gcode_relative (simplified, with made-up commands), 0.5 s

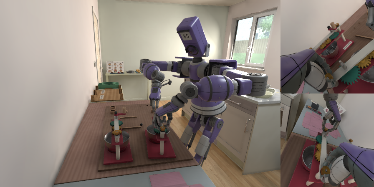R 446 87 178, 0 0 -100, 67 74 0, 20, tips 14 29 125, 24 65 126, 6 64 126, -11 44 55. L 533 299 177, 0 0 -100, -87 49 0, 17, tips 23 -30 124, 24 -61 125, 6 -64 125, -10 -43 56. Base. Camera 913 870 542, -40 -88 -28, -91 41 0

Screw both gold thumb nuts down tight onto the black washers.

T1 G91 G1 X0.2 Y-0.4 Z0.2 A-0.1 B0.3 C14.6 S33.8
T1 M100 (thumb) 0.4 -7.8 -0.7
T1 M100 (index) 0.2 7.0 -0.7
T1 M100 (middle) -0.1 9.1 -0.3
T1 M100 (ring) 0.5 -2.6 4.5
T2 G91 G1 X0.5 Y-0.6 Z0.3 A-0.2 B0.2 C15.0 S30.8
T2 M100 (thumb) -3.2 7.8 0.4
T2 M100 (index) -0.3 -10.3 0.6
T2 M100 (middle) -0.1 -6.5 0.3
T2 M100 (ring) 0.0 1.5 4.6
